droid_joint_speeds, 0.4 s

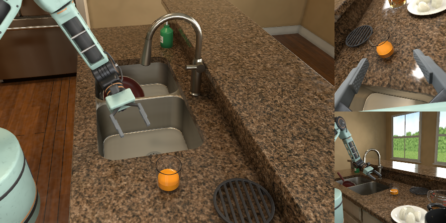R joints 8 41 -15 118 -69 59 -19, 384 -346 150, -38 -81 -46, -87 48 -12, 80. Torso joints 250. Camera -175 -826 764, 67 43 -60, 54 -84 1

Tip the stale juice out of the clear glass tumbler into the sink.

[0.04, 0.35, -0.16, -0.02, -0.56, -0.01, 0.21, 0.00, 0.000]
